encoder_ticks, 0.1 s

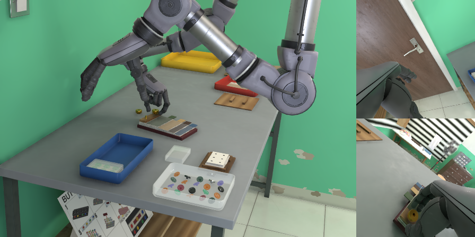R joints 20 12 51 19 -108 -168, 349 -376 51, -1 0 -100, -94 35 1, 35, tips 15 22 125, 23 72 125, 5 72 125, -11 40 66, -27 38 59. L joints -4 7 133 5 -91 5, 415 289 318, 0 0 -100, -100 0 0, 96, tips 15 12 123, 26 -105 124, 5 -106 125, -16 -106 122, -40 -102 103. Torso joints 742. Base. Camera 308 1234 626, -3 -94 -35, -100 0 6
2278,2181,2624,2268,817,142,35,15,22,125,23,72,125,5,72,125,-11,40,66,-27,38,59,2003,2127,3557,2107,1008,2102,96,15,12,123,26,-105,124,5,-106,125,-16,-106,122,-40,-102,103,742,0,0,2048

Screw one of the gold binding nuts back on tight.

2280,2182,2621,2268,818,142,24,15,28,125,23,67,125,5,67,125,-11,40,66,-27,38,59,2003,2127,3557,2107,1008,2102,96,15,12,123,26,-105,124,5,-106,125,-16,-106,122,-40,-102,103,742,0,0,2048
